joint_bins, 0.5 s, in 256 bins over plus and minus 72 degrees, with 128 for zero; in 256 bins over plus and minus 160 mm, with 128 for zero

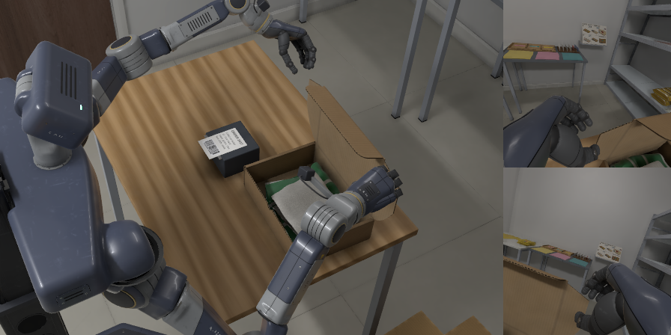R joints 46 57 -42 98 49 -62 25, 626 -211 303, 48 42 -77, 86 -4 51, 30, tips 15 24 124, 21 69 126, 4 69 125, -12 70 122, -27 72 109. L joints 36 87 -63 40 106 -65 10, 714 220 280, -2 -70 -71, -100 3 0, 31, tips 15 -24 125, 21 -70 125, 4 -70 125, -12 -70 121, -27 -72 109. Torso joints 557. Base. Camera -40 -885 1380, 32 58 -75, 88 -48 0

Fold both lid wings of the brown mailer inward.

120 145 138 83 160 115 115 78 128 128 128 128 128 128 128 128 128 128 128 128 128 128 128 128 128 128 128 128 128 128 81 128 128 128 128 128 128 128 128 128 128 128 128 128 128 128 128 128 128 128
